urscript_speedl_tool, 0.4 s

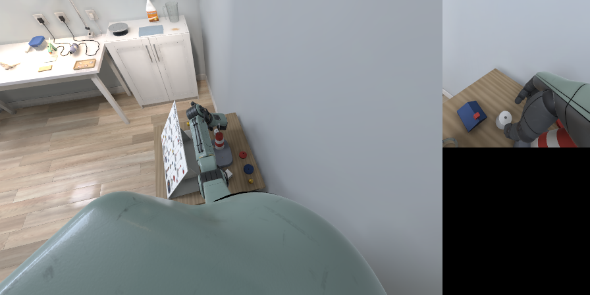R -24 773 633, -6 98 17, 94 0 35, 33, tips 19 20 149, 20 92 150, 8 52 90, -13 48 80. Base. Head 35 58. Camera 1609, 0 85 53, 100 0 0

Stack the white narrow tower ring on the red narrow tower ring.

speedl(in_tool([-0.001, 0.001, 0.031, 0.00, 0.00, 0.00]), a=5)
rq_move(191)
set_thumb([-0.001, 0.009, -0.001])
set_index([0.000, -0.009, -0.001])
set_middle([0.000, 0.000, 0.000])
set_ring([0.000, 0.000, 0.000])
set_base([0.000, 0.000, 0.000])
set_head([0.00, 0.00])
